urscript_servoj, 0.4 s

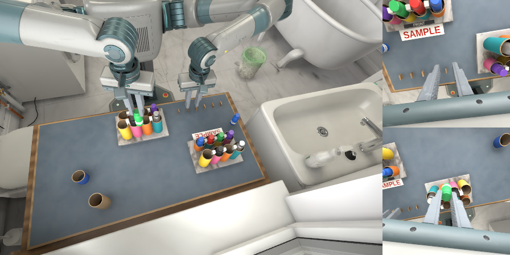R joints 130 20 -107 97 -54 85 -87, 545 -54 255, 1 0 -100, -40 -92 0, 21. L joints 125 38 -112 119 115 -78 70, 495 169 149, -1 -1 -100, -5 -100 1, 30. Torso joints 533. Base. Camera 901 -46 778, -42 24 -88, 32 94 11
servoj([2.2644, 0.3552, -1.8686, 1.6908, -0.9458, 1.4853, -1.5221]) # right
rq_move(214) # right
servoj([2.1874, 0.6688, -1.9540, 2.0816, 2.0067, -1.3627, 1.2207]) # left
rq_move(196) # left
set_torso([0.533])
set_base([0.000, 0.000, 0.0000])

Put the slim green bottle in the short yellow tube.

servoj([2.3195, 0.3512, -1.8280, 1.9794, -0.9062, 1.3537, -1.3302]) # right
rq_move(232) # right
servoj([2.1728, 0.8658, -2.0173, 1.9798, 1.9331, -1.4536, 0.9524]) # left
set_base([0.000, 0.000, 0.0001])
